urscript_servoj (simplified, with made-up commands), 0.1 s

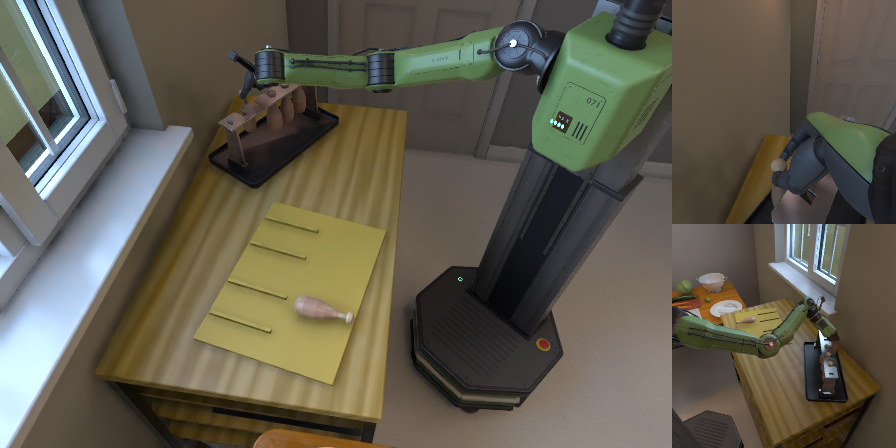R joints 29 58 67 -99 125, 417 -739 187, 31 -47 -83, -82 -57 2, 8, tips 16 30 124, 15 62 126, 7 45 63, -10 43 56. Torso joints 720. Base. Camera 973 243 913, -44 -48 -76, -75 67 1
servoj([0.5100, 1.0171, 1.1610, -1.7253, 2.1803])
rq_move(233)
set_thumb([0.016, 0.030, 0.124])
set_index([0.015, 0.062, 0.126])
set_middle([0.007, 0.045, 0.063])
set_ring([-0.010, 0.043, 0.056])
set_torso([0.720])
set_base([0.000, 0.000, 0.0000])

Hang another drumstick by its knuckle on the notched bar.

servoj([0.4535, 1.0171, 1.2532, -1.7869, 2.2428])
rq_move(255)
set_thumb([0.017, 0.050, 0.117])
set_index([0.019, 0.043, 0.119])
